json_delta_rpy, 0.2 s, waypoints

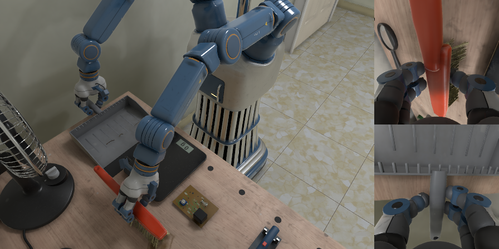R 642 -132 932, 21 3 -98, 98 4 21, 19, tips 0 -21 116, 16 21 117, -15 20 117. L 772 280 935, 53 11 -84, -84 -4 -53, 31, tips 0 27 115, 15 -26 117, -16 -28 117. Camera 888 606 1617, -46 -48 -75, -71 70 -1

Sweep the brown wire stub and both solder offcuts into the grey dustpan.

{"right": {"position": {"x": 0.0, "y": -0.1, "z": -0.2}, "rotation": {"roll": 0.0, "pitch": -0.1, "yaw": 0.0}, "grip": 0.20, "thumb": {"thumb_x": 0.0, "thumb_y": -1.9, "thumb_z": 0.0}, "index": {"index_x": 0.0, "index_y": 1.9, "index_z": 0.0}, "middle": {"middle_x": 0.0, "middle_y": 1.9, "middle_z": 0.0}}, "left": {"position": {"x": 0.6, "y": 0.0, "z": -0.7}, "grip": 0.30, "thumb": {"thumb_x": 0.0, "thumb_y": 2.0, "thumb_z": 0.0}, "index": {"index_x": 0.0, "index_y": -1.9, "index_z": 0.0}, "middle": {"middle_x": 0.0, "middle_y": -2.4, "middle_z": 0.0}}}
